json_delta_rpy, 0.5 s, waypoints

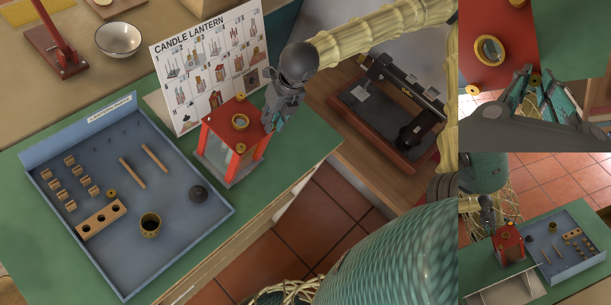R 517 -260 214, -1 0 -100, -59 -81 0, 21. Base. Camera 356 394 1056, 19 -50 -85, -79 -59 17

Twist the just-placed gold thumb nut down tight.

{"arm": {"position": {"x": 1.4, "y": 0.9, "z": 0.6}, "rotation": {"roll": 0.0, "pitch": -0.3, "yaw": -17.5}, "grip": 0.30}}
